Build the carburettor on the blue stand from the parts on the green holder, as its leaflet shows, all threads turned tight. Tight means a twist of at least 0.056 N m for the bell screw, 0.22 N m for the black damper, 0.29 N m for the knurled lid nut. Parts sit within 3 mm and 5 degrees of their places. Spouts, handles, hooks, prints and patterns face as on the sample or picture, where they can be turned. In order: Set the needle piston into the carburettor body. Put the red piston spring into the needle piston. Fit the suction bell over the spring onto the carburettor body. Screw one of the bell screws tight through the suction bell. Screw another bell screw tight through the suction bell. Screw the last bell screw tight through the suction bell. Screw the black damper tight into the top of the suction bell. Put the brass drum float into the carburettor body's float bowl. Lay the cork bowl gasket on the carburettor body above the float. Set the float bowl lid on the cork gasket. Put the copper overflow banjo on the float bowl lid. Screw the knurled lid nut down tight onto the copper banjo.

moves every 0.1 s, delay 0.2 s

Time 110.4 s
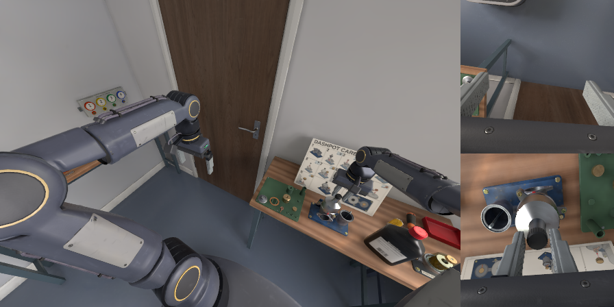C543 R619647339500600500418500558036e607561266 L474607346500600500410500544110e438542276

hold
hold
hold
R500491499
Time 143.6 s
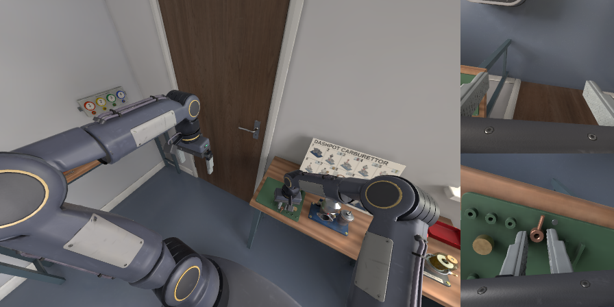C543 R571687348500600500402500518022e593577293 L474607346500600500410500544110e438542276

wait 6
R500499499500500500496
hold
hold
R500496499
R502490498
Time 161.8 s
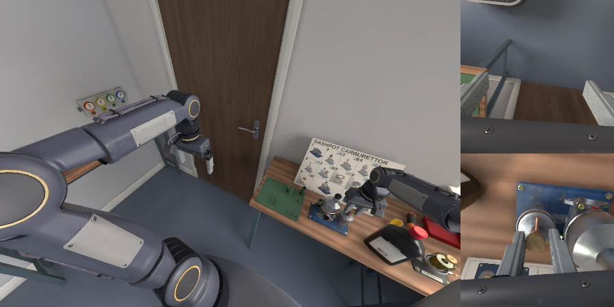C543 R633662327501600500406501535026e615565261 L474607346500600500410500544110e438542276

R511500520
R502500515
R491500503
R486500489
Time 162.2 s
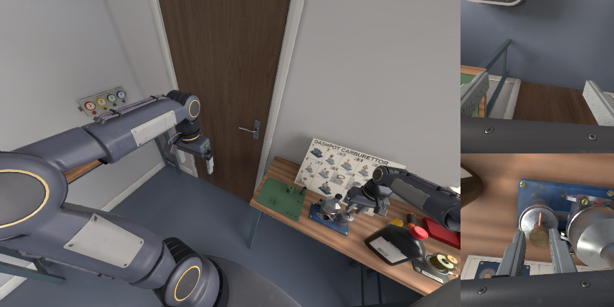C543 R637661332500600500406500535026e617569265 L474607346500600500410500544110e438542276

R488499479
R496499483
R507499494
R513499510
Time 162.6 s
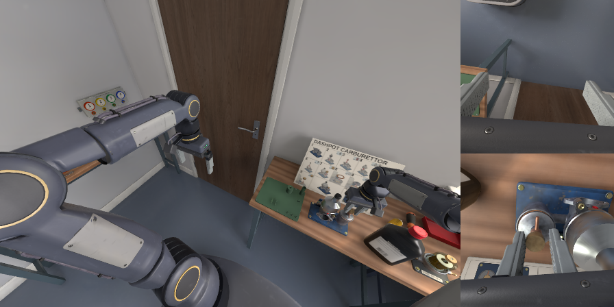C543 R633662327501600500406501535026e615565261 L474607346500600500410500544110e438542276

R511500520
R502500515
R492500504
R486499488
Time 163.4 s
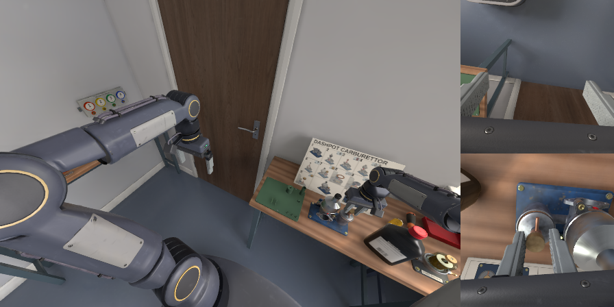C543 R633662327501600500406501535026e615565261 L474607346500600500410500544110e438542276

R511500519
R502499515
R492499504
R486499489
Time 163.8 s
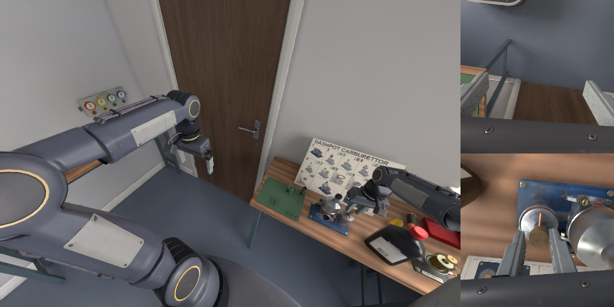C543 R637662332500600500406500535026e616569265 L474607346500600500410500544110e438542276

R488499479
R496499483
R507499494
R513499510e508512506
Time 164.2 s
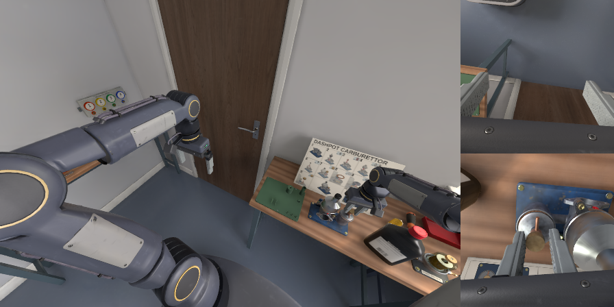C543 R633662327501600500406501535026e614565261 L474607346500600500410500544110e438542276

R511500520
R502500515
R491500503
R486499489
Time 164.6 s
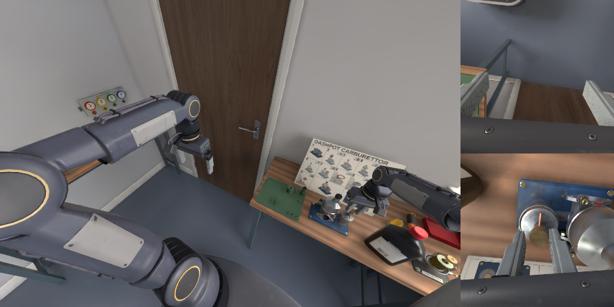C543 R637662332500600500406500535026e617569265 L474607346500600500410500544110e438542277

R488499479
R496499483
R507498495
R513499510
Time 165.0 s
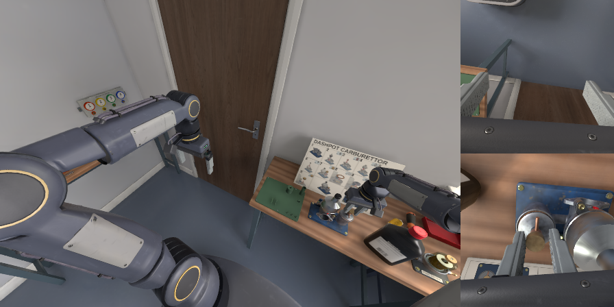C543 R633662327501600500406501535026e615565261 L474607346500600500410500544110e438542276

R511500519
R502500514
R492500503
R486500489
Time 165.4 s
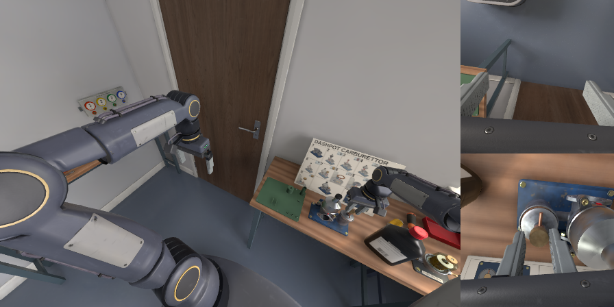C543 R637662332500600500406500535026e617569265 L474607346500600500410500544110e438542277

R488499479
R495499481
R506499492
R513499509
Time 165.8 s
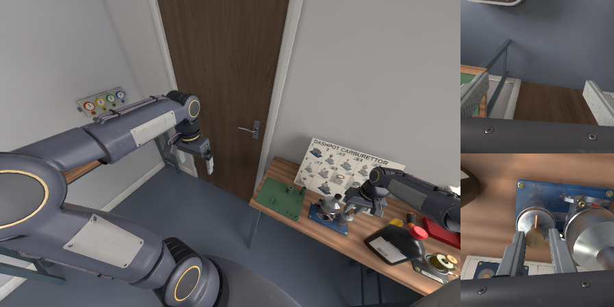C543 R633662328501600501406501535026e615565261 L474607345500600500410500544110e437542276

R511501520
R505501520
R493500506
R486499489
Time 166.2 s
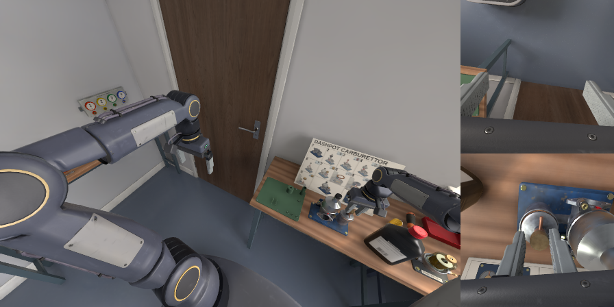C543 R637662332500600500406500534026e617569265 L475607346500600500410500544110e439542277

R487498479
R492499485
R502499500
R504499506
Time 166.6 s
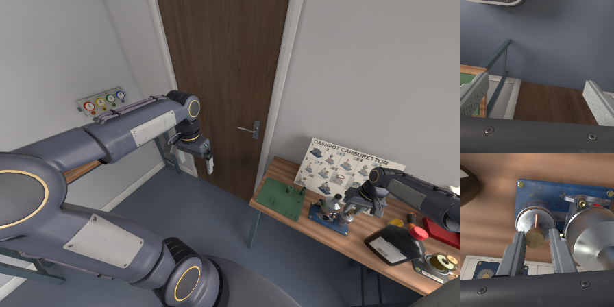C543 R633662328501600501406501535026e614565261 L474607345500600500410500544110e437542276

R502500503
hold
hold
R500499499500501500490
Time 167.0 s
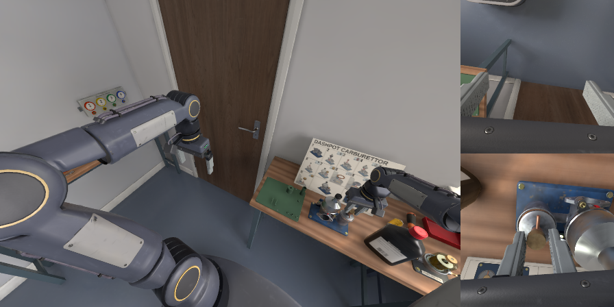C543 R635662330500600500406500535026e615567263 L474607346500600500410500544110e438542276

hold
hold
hold
hold
hold
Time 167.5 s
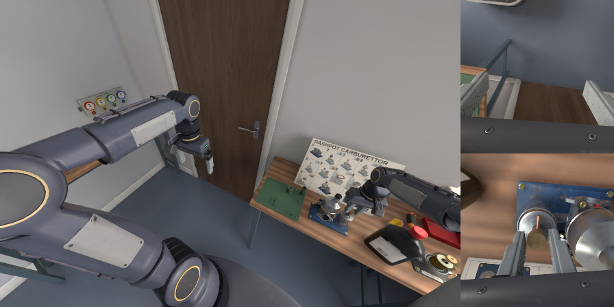C543 R635662330500600500407500536021e615567263 L474607346500600500410500544110e438542276

hold
R499499499501500500493
R499499499501501500500
R499499499500511500500
R499499499500520500500
R499499499501516500500
hold
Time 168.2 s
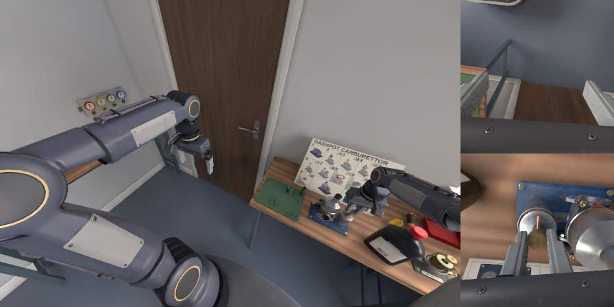C543 R635662330500600500410500544021e615566264 L474607346500600500410500544110e438542276

hold
R499499499500503501513
hold
R499499499500502500500
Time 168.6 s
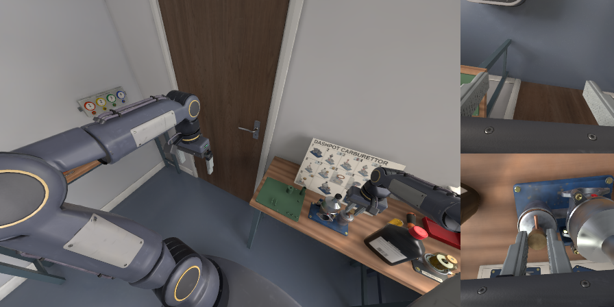C543 R635662330501600500414500551021e614566264 L474607346500600500410500544110e438542276

hold
hold
hold
hold
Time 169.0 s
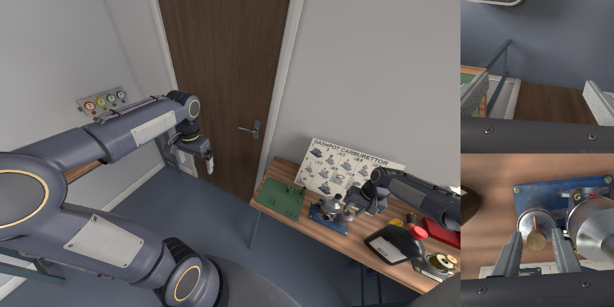C543 R635662330500600500415500553034e614566264 L474607346500600500410500544110e438542276

hold
R500493499
R499484497
R492476488
R484471476500499500500e492478473
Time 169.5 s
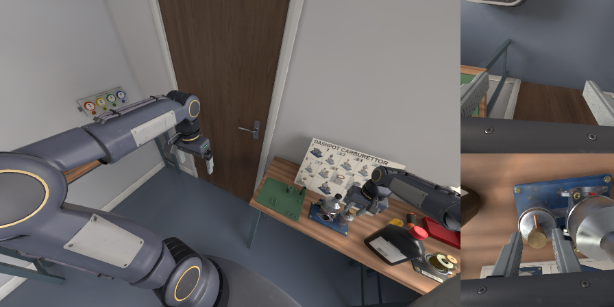C543 R635659329500600500415500553034e614565262 L474607346500600500410500544110e438542276

R478473467
R476478462500499500500
R474482461
R475486462499499501500
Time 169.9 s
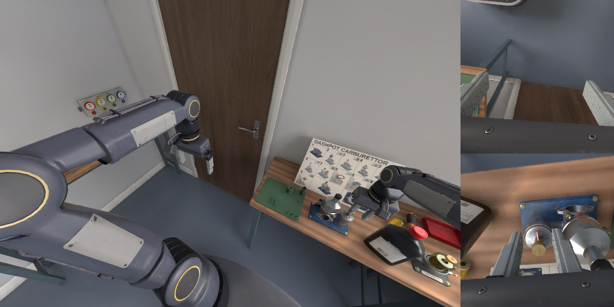C543 R626648317501600501415500552034e608554249 L474607346500600500410500544110e438542277

R479493468
R486501478
R493503489500500500500
hold
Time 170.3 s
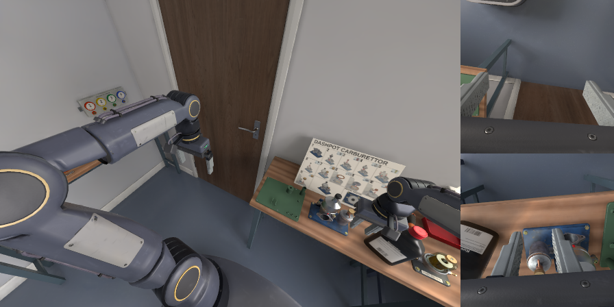C543 R618645304500600500414500551034e602547238 L474607346500600500410500544110e438542277

hold
R500499499
hold
hold
